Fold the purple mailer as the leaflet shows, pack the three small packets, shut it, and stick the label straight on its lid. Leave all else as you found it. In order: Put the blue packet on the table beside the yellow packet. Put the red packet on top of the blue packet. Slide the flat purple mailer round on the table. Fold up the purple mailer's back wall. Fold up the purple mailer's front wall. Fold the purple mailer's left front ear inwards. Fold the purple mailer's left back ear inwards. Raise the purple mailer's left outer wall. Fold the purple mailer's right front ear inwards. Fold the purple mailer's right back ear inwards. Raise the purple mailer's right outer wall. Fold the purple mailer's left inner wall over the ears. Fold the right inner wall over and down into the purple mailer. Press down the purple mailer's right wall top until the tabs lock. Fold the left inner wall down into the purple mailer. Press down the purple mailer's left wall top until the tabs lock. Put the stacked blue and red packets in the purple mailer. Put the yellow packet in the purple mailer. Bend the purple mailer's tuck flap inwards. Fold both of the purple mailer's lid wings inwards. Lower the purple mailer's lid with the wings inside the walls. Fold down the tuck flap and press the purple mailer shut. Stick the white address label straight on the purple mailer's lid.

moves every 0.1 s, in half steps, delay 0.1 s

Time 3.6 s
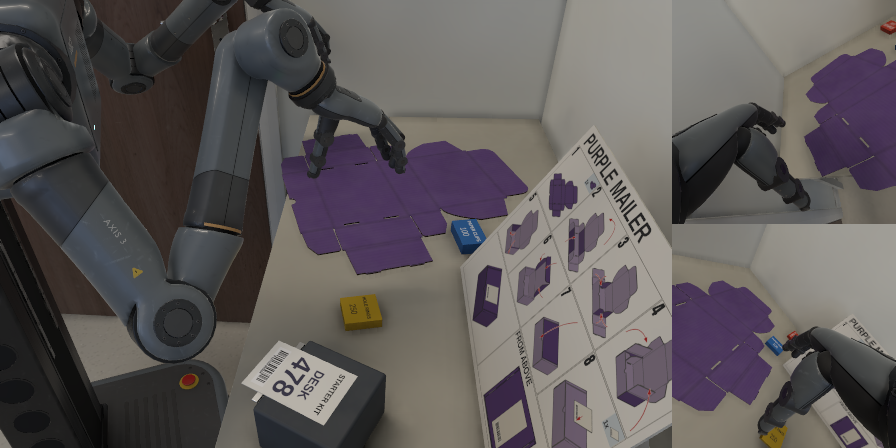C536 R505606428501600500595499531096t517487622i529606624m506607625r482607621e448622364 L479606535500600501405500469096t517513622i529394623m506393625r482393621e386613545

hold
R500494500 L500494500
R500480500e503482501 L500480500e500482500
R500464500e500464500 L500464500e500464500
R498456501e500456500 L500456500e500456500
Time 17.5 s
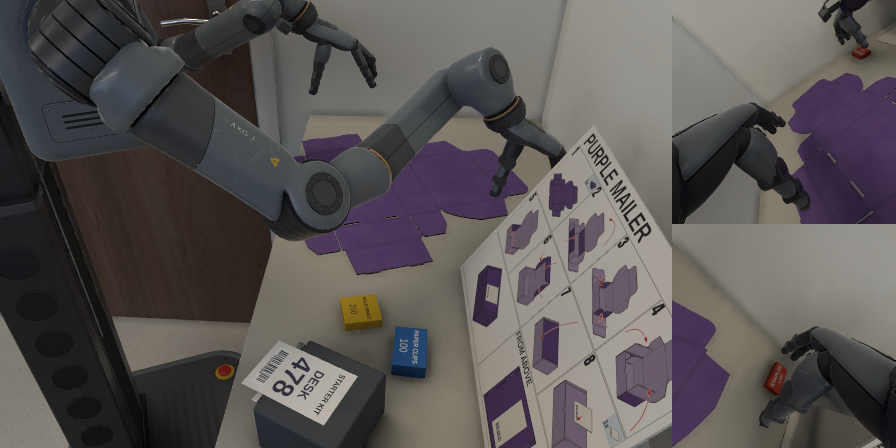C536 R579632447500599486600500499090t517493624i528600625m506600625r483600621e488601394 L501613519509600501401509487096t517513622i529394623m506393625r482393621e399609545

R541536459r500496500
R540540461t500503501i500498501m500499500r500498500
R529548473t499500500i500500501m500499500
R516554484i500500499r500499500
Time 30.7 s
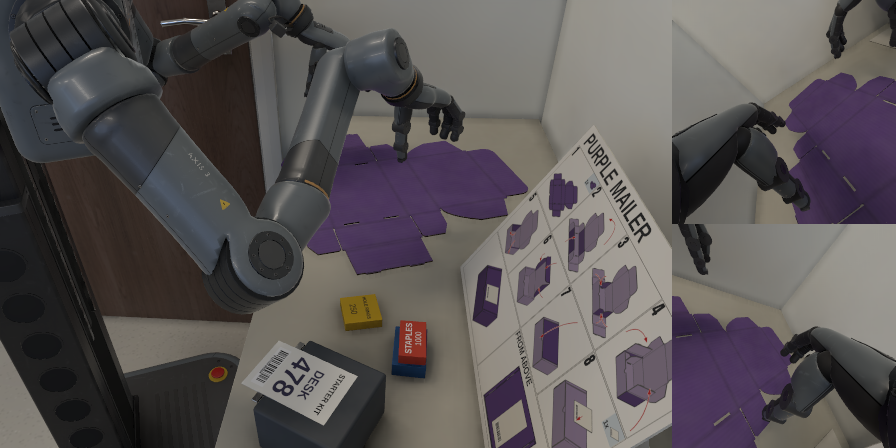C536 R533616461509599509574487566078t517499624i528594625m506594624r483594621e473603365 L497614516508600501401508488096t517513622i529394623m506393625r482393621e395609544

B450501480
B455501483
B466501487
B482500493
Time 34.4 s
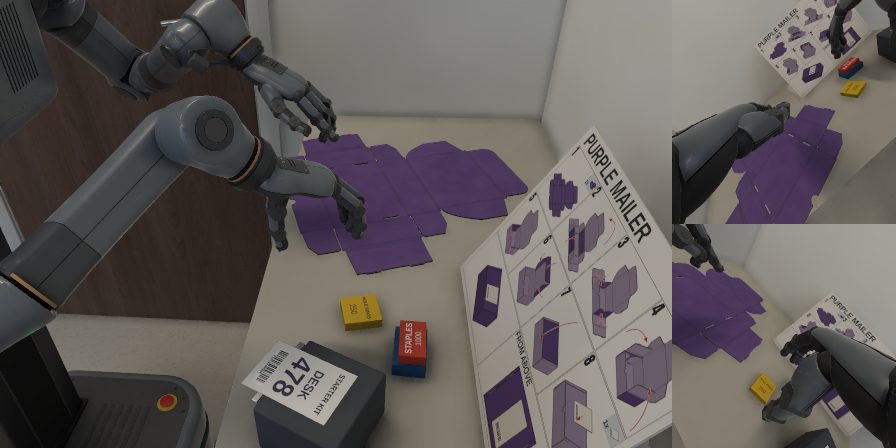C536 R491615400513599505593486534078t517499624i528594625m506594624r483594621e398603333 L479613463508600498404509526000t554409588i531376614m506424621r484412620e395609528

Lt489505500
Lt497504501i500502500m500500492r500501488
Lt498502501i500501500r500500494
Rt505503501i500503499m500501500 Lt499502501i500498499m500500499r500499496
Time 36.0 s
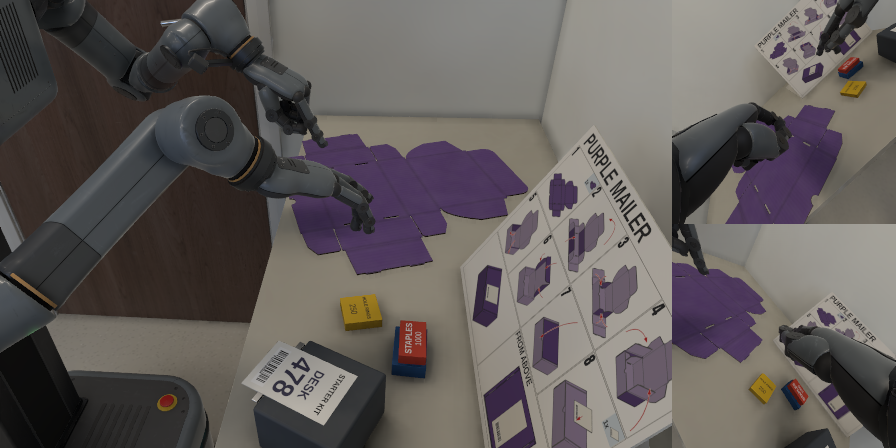C536 R491615400513599505593486534000t554592587i531627611m506577622r484590620e398603333 L479613463508600498404509526000t535423595i529392623m506460565r487462560e395609528

Ri499492504 Li500498499
Rt497496502m500500493
Rt498498501m500501495r500500494
R510514516501496497500r500501495 L504514511501492497500
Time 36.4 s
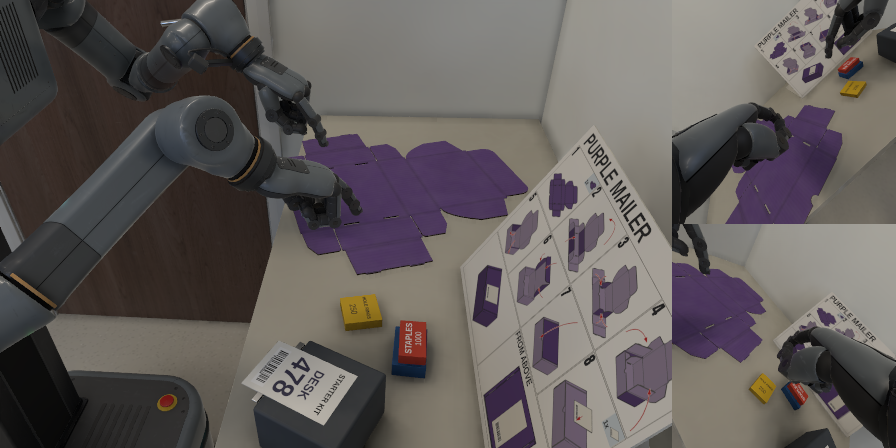C536 R491615400513599505593486534000t537579595i530611620m506539568r487537564e398603333 L479613463508600498404509526000t535423595i529391621m506460565r487462560e395609528

R526538544504488494500t498500499 L514540529501480491500
R537554566506484492500t499500499 L520560540500470487500
R542560572506482492500 L522564545500468487500
R542560572506482492500 L522564545500468487500
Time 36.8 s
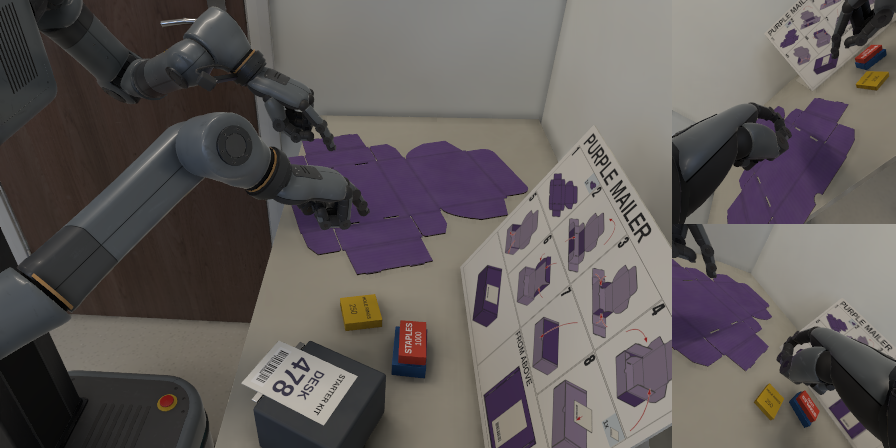C536 R496622408516598508590482540000t535578595i530610621m506540565r487538559e401605338 L482621469514599500402514513000t535423595i530390621m506460565r487462560e388611527

R543560570505482490500 L523564543502468487500
R542560568507484489500 L526564540502466487500
R542560568507484489500 L529564541502468487500
R543560572507482489500 L529564541502468487500e487514475
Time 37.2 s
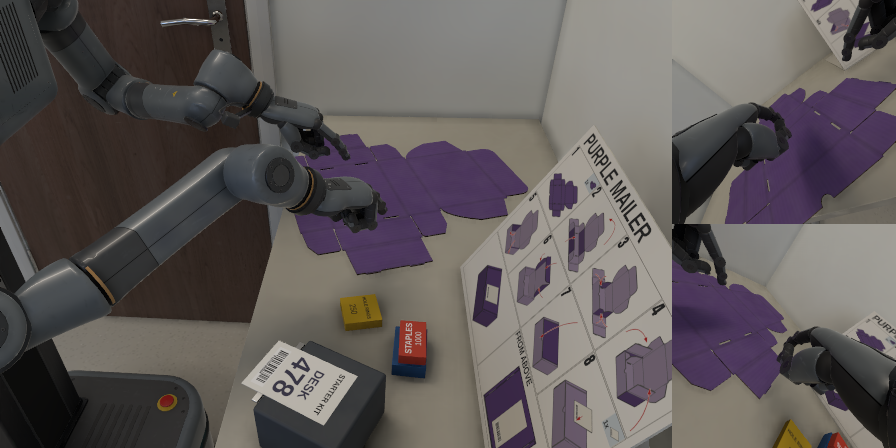C536 R506635424521597514582475551000t535578594i530610621m506540565r487538559e407608348 L488635479523597505403523488000t535423595i530390621m506460565r487462560e380615523

R542560572508482491500 L529564543500468487500
R532544557506486492500 L524550532501476489500
R515520526 L511524513
hold
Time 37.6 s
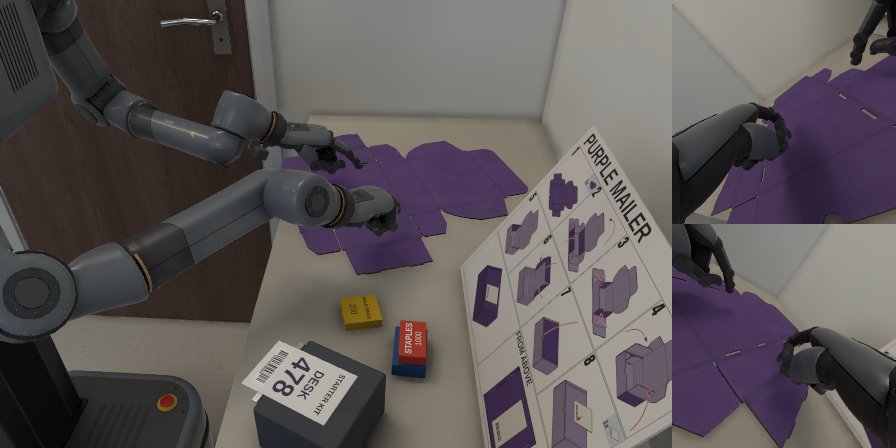C536 R515647439525595520573468560000t535578594i530610621m506540565r487538559e414606359 L494648488530595511411532468000t535423595i530390621m506460565r487462560e378618517

L497496499500498500500
R499500498500500500500
L500500500500500500500
hold
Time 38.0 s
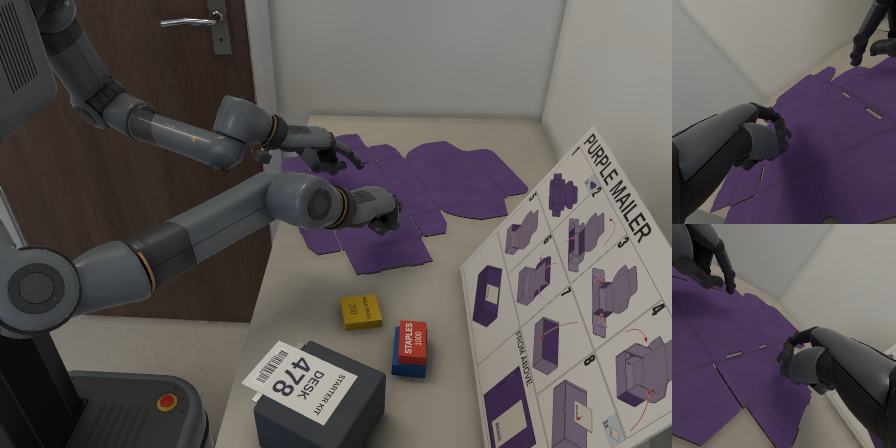C536 R515648439525594521573467560000t535578594i530610621m506540565r487538559e414606360 L494648488530595511412532466000t535423595i530390621m506460565r487462560e378619516

L500500500
hold
R498498501 L501498502
hold
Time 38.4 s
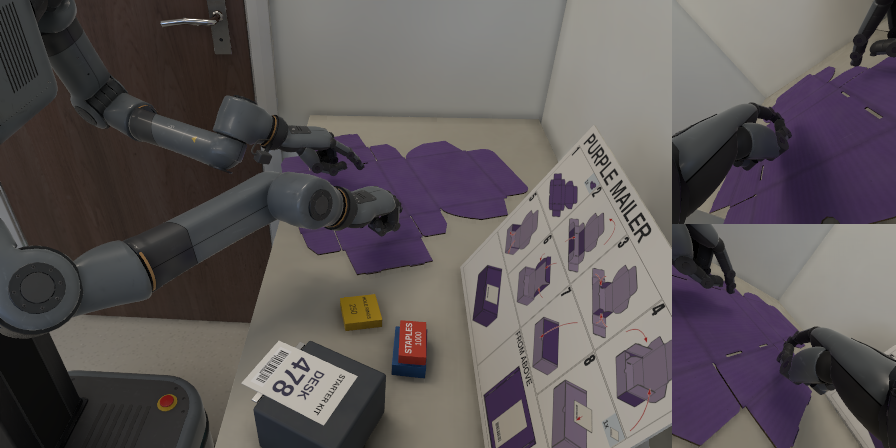C536 R515648439525594521573467560000t535578594i530610621m506540565r487538559e414606360 L494648488530595511412533466000t535423595i530390621m506460565r487462560e378619516

hold
hold
R496522499 L501522497
R492546501500502500500 L502544495
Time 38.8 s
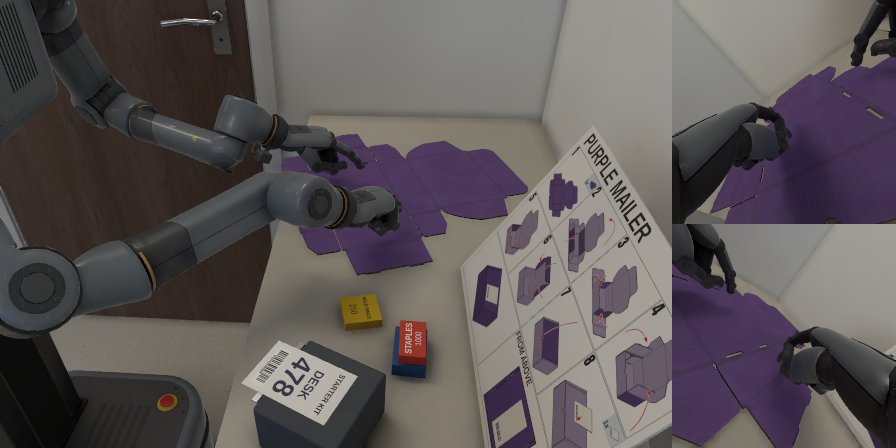C536 R515648439525594521573467560000t535578594i530610621m506540565r487538559e414606360 L495648488531595511412533466000t535423595i530390621m506460565r487462560e378619517

R492556501 L502552495500498500500
R496548501500502500500 L501546497
R498530501 L500528500
hold
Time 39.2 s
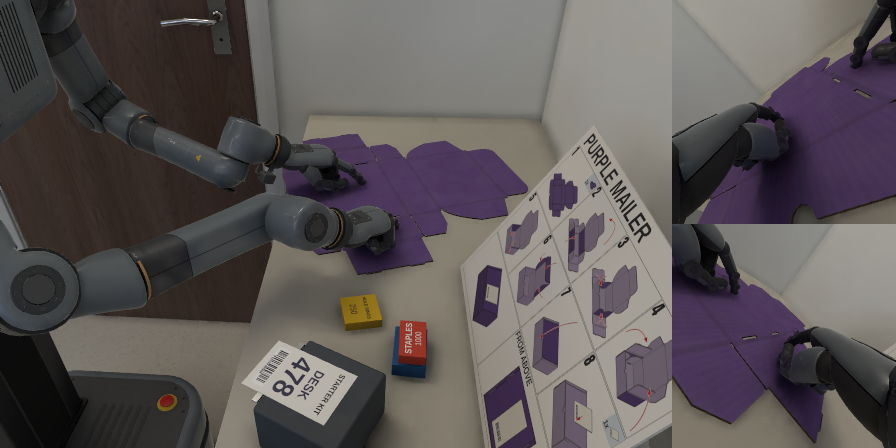C536 R514658439526594521573466559000t535578594i530613620m506540565r487538559e412609363 L495658487531594512412533466000t535423595i530387620m506460565r487462560e378620514

Li500504502
Ri499495502 Li499505502
Ri499494502 Li499506502
R501512502i499493503 L503512501
R499512503i499493503 L501514502i499507503
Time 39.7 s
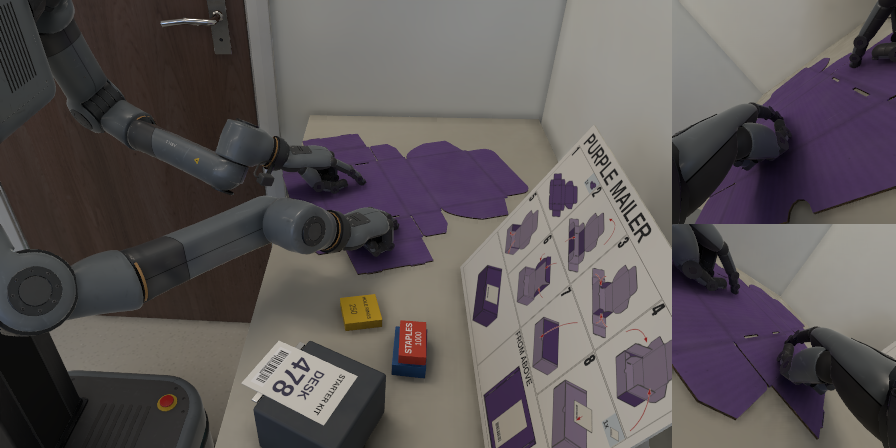C536 R513658439527594522573466558000t535578594i530614619m506540565r487538559e411610363 L495658487532594512413534466000t535423594i530387619m506460565r487462560e378620514

R482512498t500499500i499492503 L487514500e494498508
R463512496i499491503 L474512498
R444512492 L463512498i499509504
R433512489i499490504 L454510497i499510504
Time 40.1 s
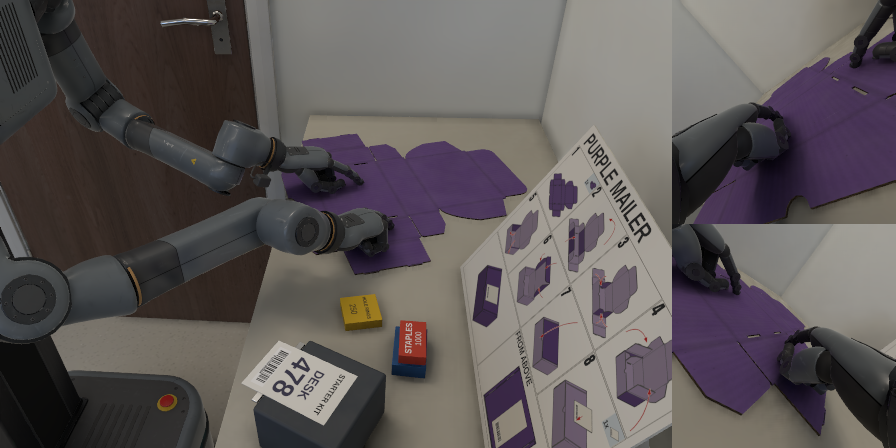C536 R510658439527594522574465558000t535578593i530614619m506540565r487538559e408612362 L493658487532594512413534466000t535421593i530385618m506460565r487462560e376619515

R428512487t500499502i499490504 L449510494t500502502i499511504
R423512486i499489504 L447510495i499511504
R421512487i499487504 L446510497t500502502i499512504
R420512489 L446510497i499513505
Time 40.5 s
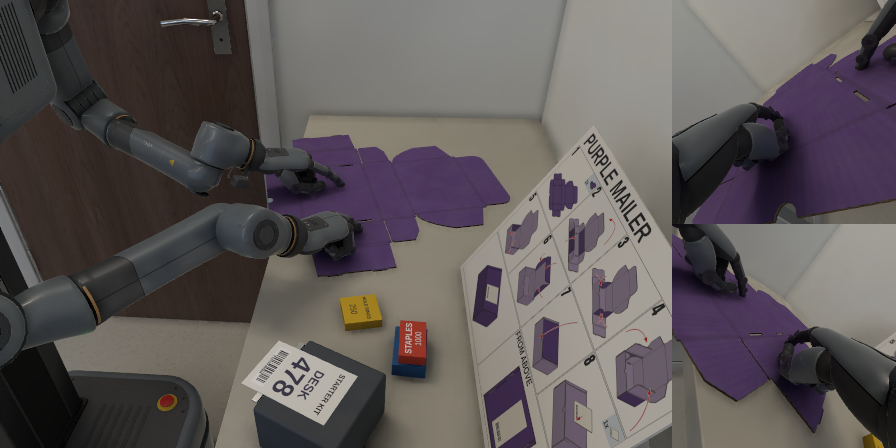C536 R495658437527594522574465558000t535577594i530614619m506540565r487538559e395617356 L483658486532594512413535466000t535422594i530386619m506460565r487462560e367619516

R425512490i499487504 L448512497t500502502i499514505e463488508
R432512492i499487504 L453512497i499514504
R440512493t500500499 L459512497
R449512494i499487504 L466512499i499514504
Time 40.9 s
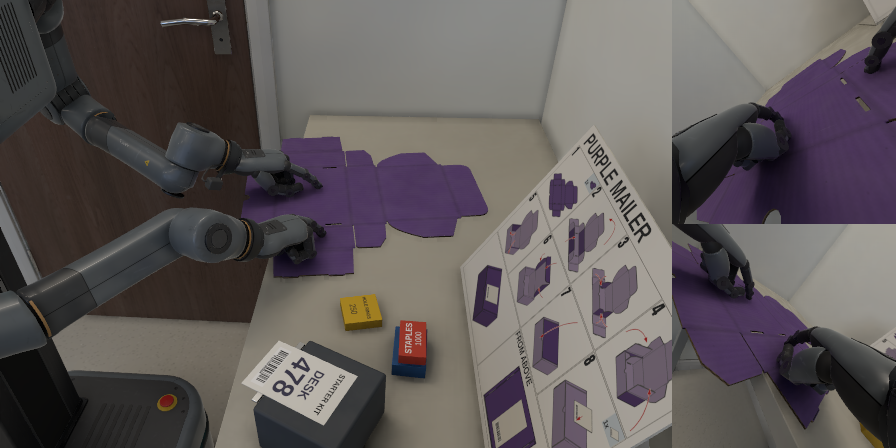C536 R479658435527594522573465558000t535577595i530612620m506540565r487538559e381620352 L472658484533594512413535466000t535423595i530388620m506460565r487462560e358616517

R469514496 L479512501i499514504
Ri499487505 L490514501
Ri499486505
Li499514504
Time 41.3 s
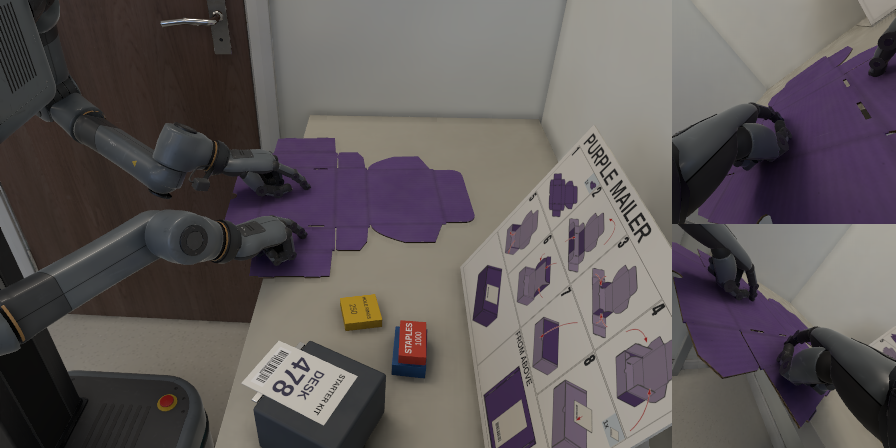C536 R473658434527594522573465558000t535577594i530611620m506540565r487538559e375621351 L468658484533594512413535466000t535424595i530389620m506460565r487462560e354615518

R501508497 L497510503t500499500
R517478488 L497494503
R538446474495502504500 L499478503i498515505
R566444463498504501500i500495501 L508482499t500500499i499510503
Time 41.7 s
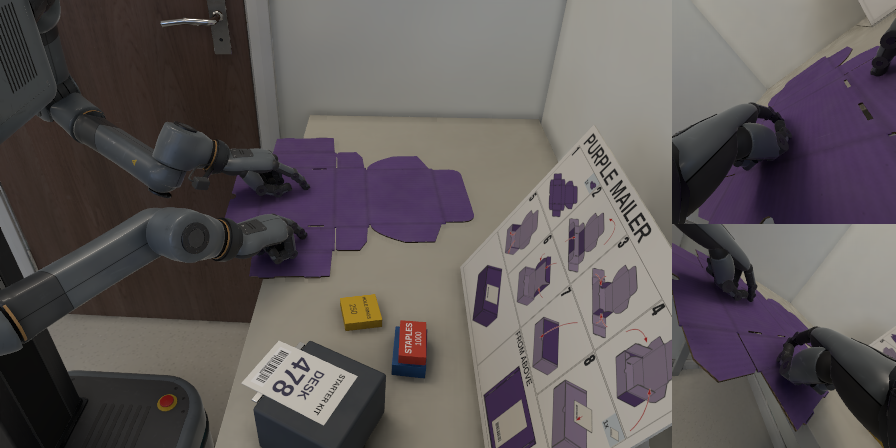C536 R474656434527594522574466558000t535577594i529604623m506540565r487538559e377620349 L467657484532594512412534466000t535423595i529393621m506460565r487462560e354615518

R584462456500506500500i501506498 L516492499t500500499i499507502
R593474451500506500500i501509497e568470481 L513508500i501493498
R588478455500506500500i501510497e560470484 L506520500i501489497
R554486473e535482492 L500526500i501488496
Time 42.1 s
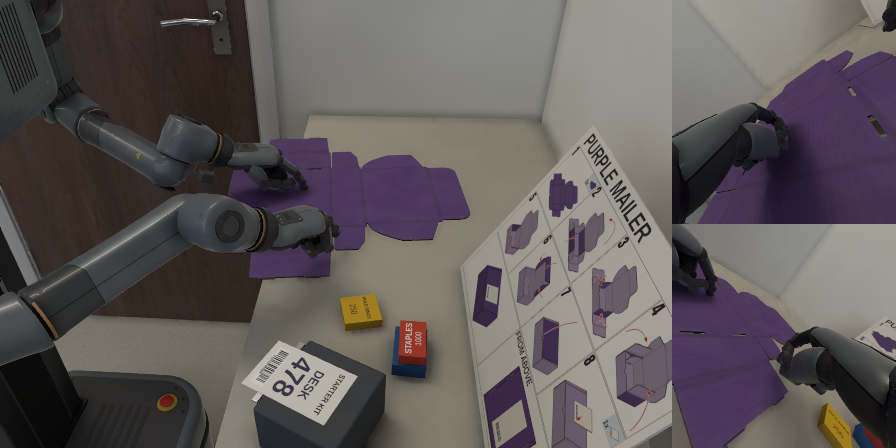C536 R491647424527594520576466556000t535577594i529604623m506540565r487538559e390615345 L469655484531594512412533466000t535423594i528403624m506460565r487462560e356616517

R516494492501502497500e510496499 L498526501
L498520501i500496499
Li500499500
R503502501 L501512502
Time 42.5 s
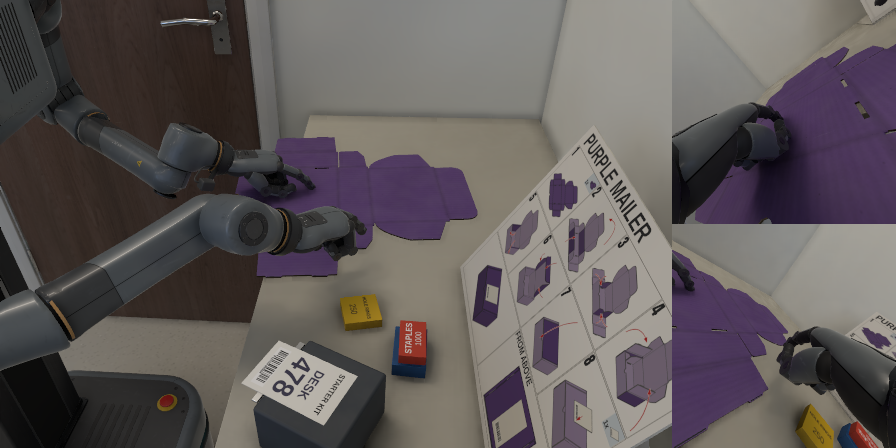C536 R498645420528594520577465554000t535577594i529609621m506540565r487538559e394612344 L469658484532594512412534466000t535422594i530386619m506460565r487462560e356616517

L501512502i500502501
Lt500501502
Li500503502
R503504501 Lt500502503i499505502
hold
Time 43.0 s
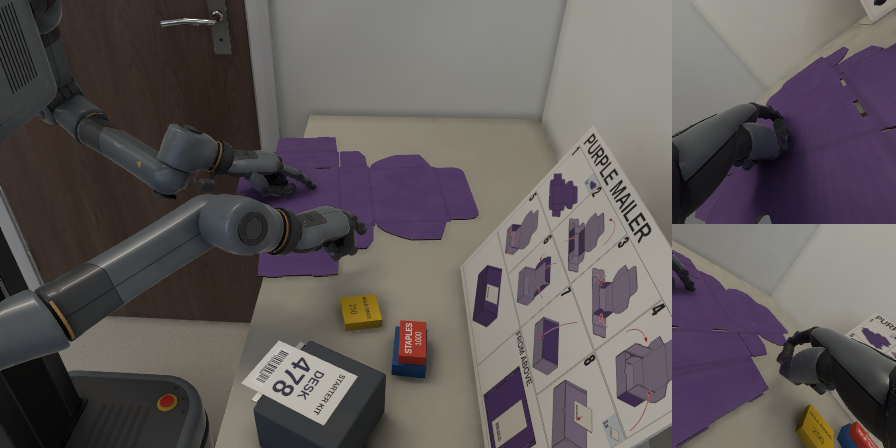C536 R498645420529594520577465554000t535577594i529609621m506540565r487538559e394613344 L469659484532594512412534466000t535421593i530385618m506460565r487462560e356616517

Li499506503
Lt500503502i499507503
R503502501 Li499508503
Lt500503502
Rt502501500i500503499m500500501 Li499509503
Rt510506499i501508496m500497515r500498507 Lt501502503i499510504
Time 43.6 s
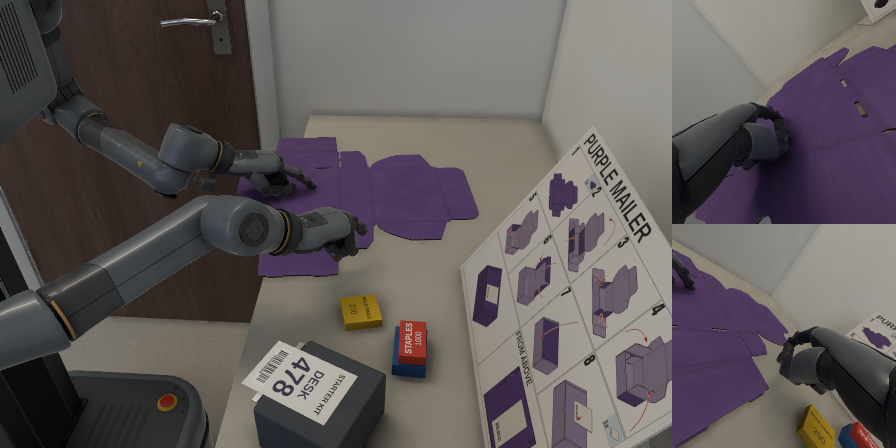C536 R498645421528594520577465554000t535577594i529610621m506540565r487538559e394613344 L470658484532594512413535466000t535423594i530386619m506460565r487462560e356616517

Rt518513494i502520488m500521551r500504535
Rt520519487i503524483m500575557r497545560 Li499511504
Rt513520481i503523481m500610522r492601535 Li499511504
Rt502515485m500588491r491597507 Li499512504
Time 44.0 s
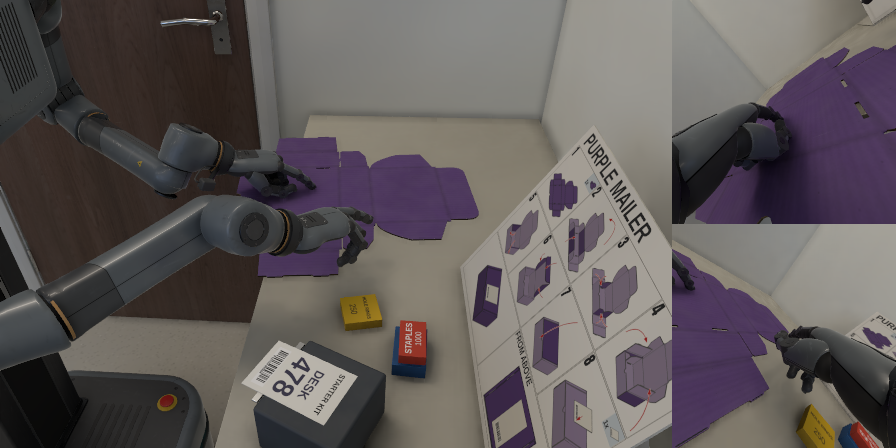C536 R498645421528594520577465554000t557592586i532632607m506582626r486556611e394613344 L470658484533594512413535466000t536423595i530387620m506460565r487462560e356616517

Rt498508493i501507492r494559483
Rt497503498m500510491r498516489 Li499513504
Rt500501499m500508492r499508492 Lt500501501
Rt499501499r499506493 L492514501i499513504
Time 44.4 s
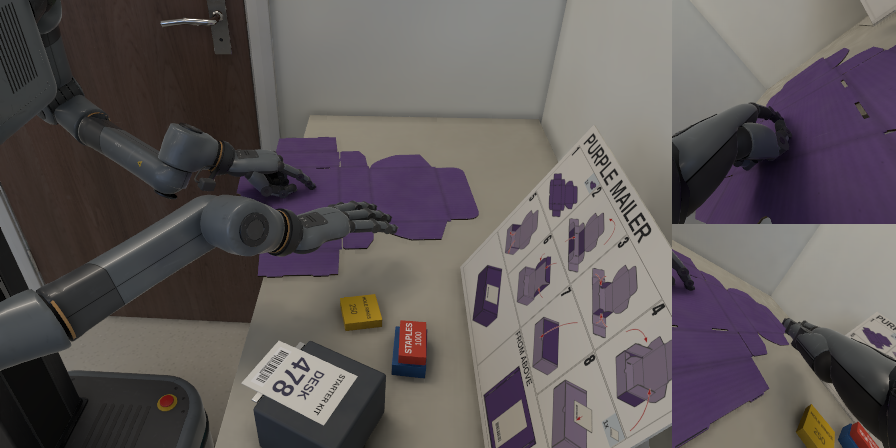C536 R498645421528594520577465554026t559602575i533642597m506647607r479638604e394613344 L470658484533594512413535466000t536423595i530388620m506460565r487462560e356616517

Rt495502499i500499501r499505494 L482514498i499513504
Rt498501499i500501500 L480514496i499514504
Rt501500500 Lt499501500
Li498515504
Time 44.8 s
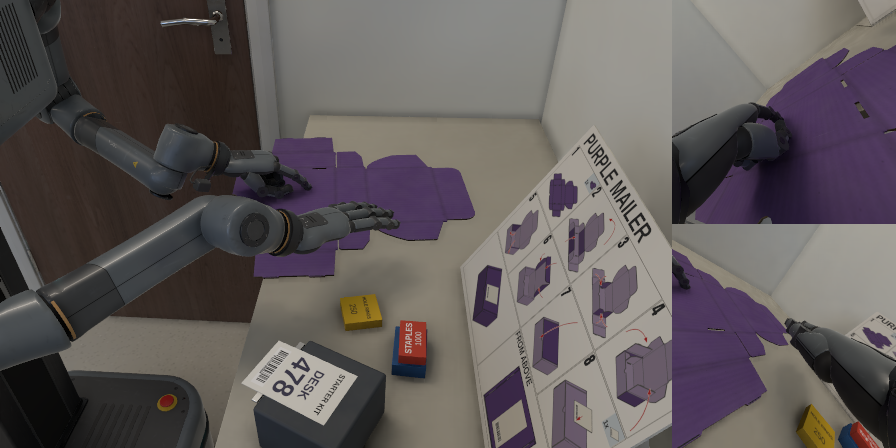C536 R498645421528594520577465554027t556604574i533643596m506653601r478644597e394613344 L468658483533594512413535466000t536423595i530388620m506460565r487462560e354616517

hold
R501500502 Li498515505
R511512502 L496516499504494499500e502502495
R532536502500498500500 L498520494511484488500e507512477
R547552501 L499524492512482479500t500500501i498515504
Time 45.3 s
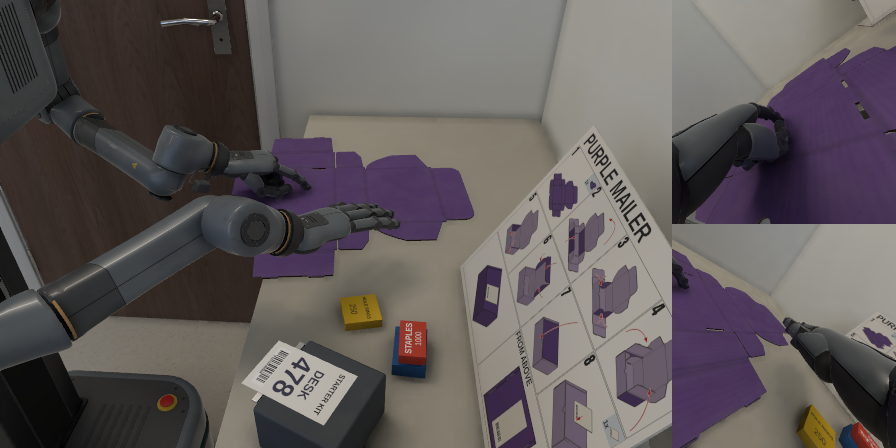C536 R499646421528594520577465554029t558603574i533643596m506653601r478644597e395613345 L468658483535593514414537465000t535423594i530389620m506460565r487462560e354616516

R551556500502498499500 L502528495507490472500t501501502
R551556500 L503530497502498470500
R551556500501498497500 L504530499500502470500t501505505
R546548518501492497500 L504526499500502477500t501505506i499508502
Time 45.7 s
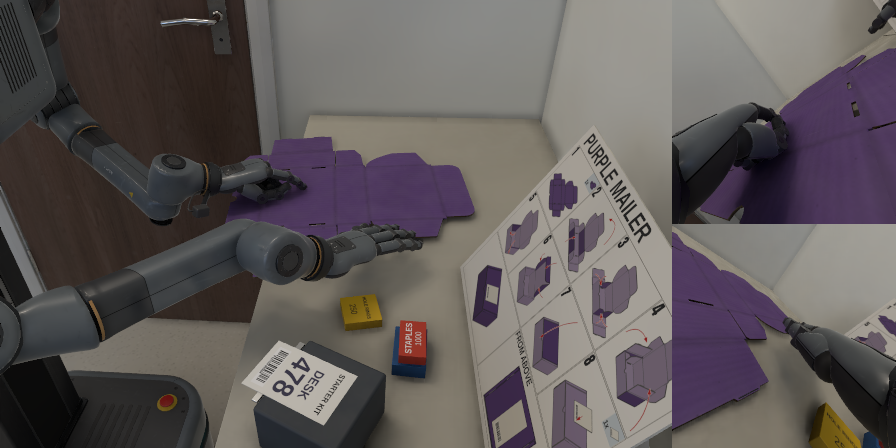C536 R509658421528594521576465555029t558603574i533643596m506653601r478644597e403611350 L469660483553582522429558460000t535419590i529396623m506459564r487462560e354617514

R541534545501486497500 L504524499t501506507i499507502
R533518567503482497500 Li499506502
R524510576504476499500 Lt502507508i499505502
R516506566504478499500 Lt502508509
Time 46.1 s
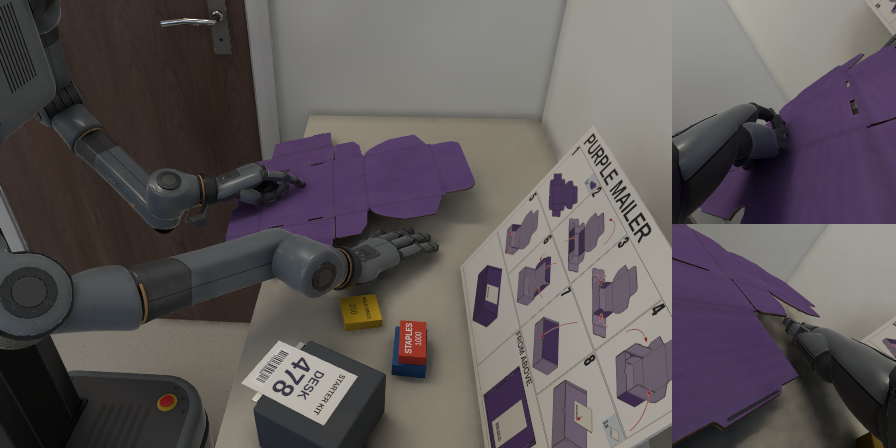C536 R518665430528593525569462562029t558603574i533643596m506653601r478644597e416605357 L469660483563574522436566461000t535419590i529395622m506459564r487462560e356617515

R514504546504486499500 Lt502509509m500501501
R508504535502492499500 Lt502509510
R505504539502494499500e541450533 Lt502510510i500505501
R503506535503492501500i500501499e546434543 L502520499501500508500t501511511i500504501
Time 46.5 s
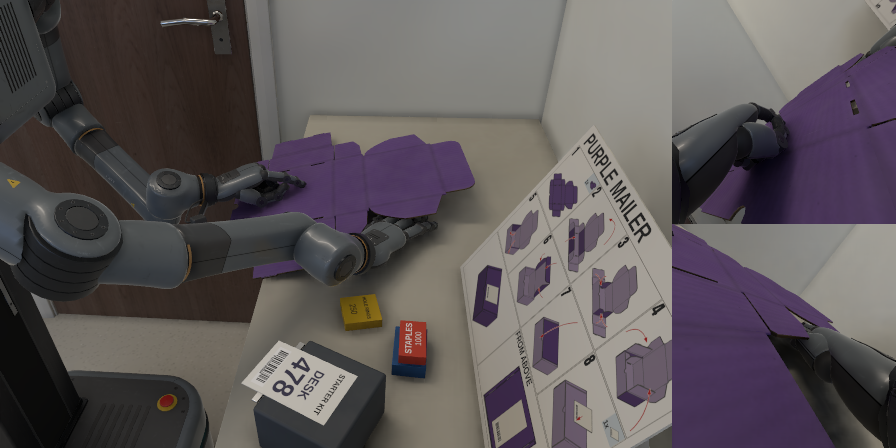C536 R520665441527592530560460569029t558603574i533643596m506653601r478644597e428593364 L469660483563574522436566461000t535419590i529395623m506460565r487462560e356617515

R510502511500496500500i500499501e531454530 L501516497501502523500t501512511
L499512498500502538500t501512512i500502500
R502504499 L499510498500500542500t501513512i500501500m500500499
L500508500499500540500t501512511i500501500
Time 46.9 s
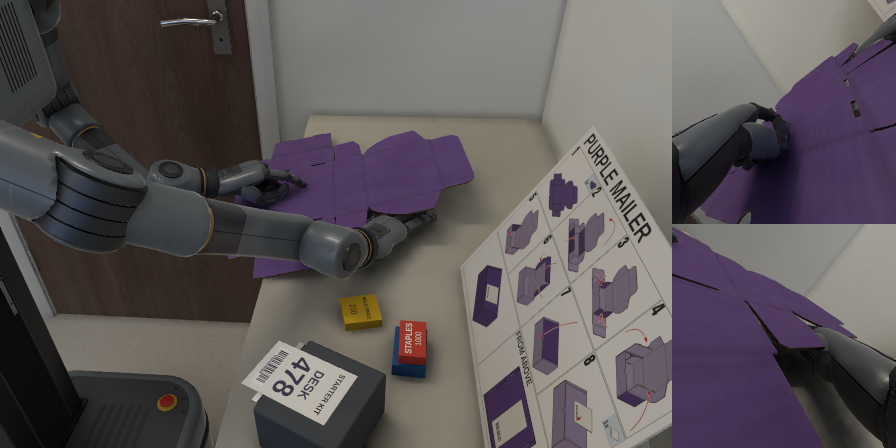C536 R521665446526591532558459570028t558603574i533642597m506653601r478644597e434584370 L469659483554581521429558461000t535421593i529394622m506460565r487462560e354617513

Ri500501498 L501508502490502544500i500501500e509510482
L501510502479502545500e514510487
L500516500484502533500t500507506
Lt500502502i500502501
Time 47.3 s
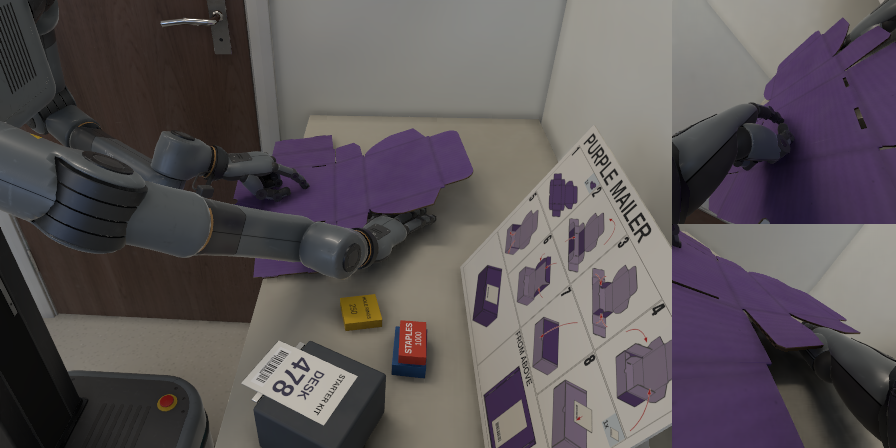C536 R521666446526591532558459570028t558603574i533642597m506653601r478644597e434584370 L467657482531594514416534457000t536430601i530389619m506460564r487462560e354618510

R503500503 Lt499500500i500502502
L503522501t499499499i500503502
R503500503t499500499i500499501 Lt499498498i499505503
R503492503499496498500 Lt500497498i499507503
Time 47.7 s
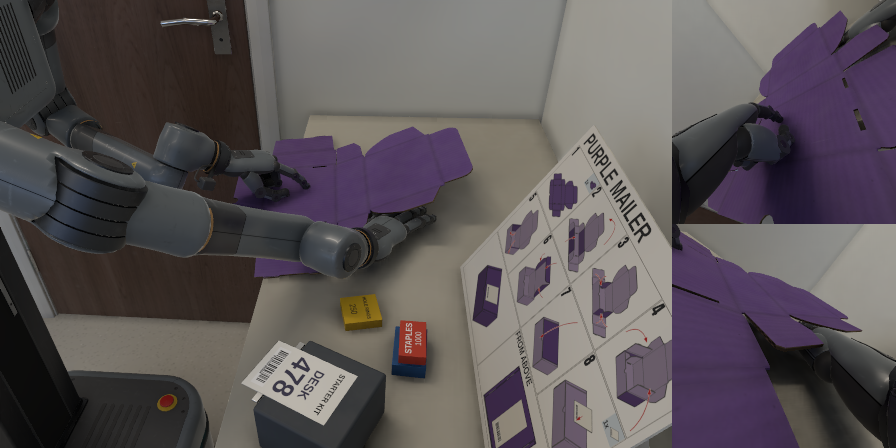C536 R521665446526591532558459570028t558603574i533643596m506653601r478644597e435584370 L467657482528595512415530457000t536430601i530386619m506460564r487462560e354619509

R501480504501490497500 Lt500496497
R489468504501484497500t502500500i500499501 Lt500495495i499509504
R475462502500478500500t501500500 Lt500495495
R461466498495474504500t502500500 L503522501i499510504
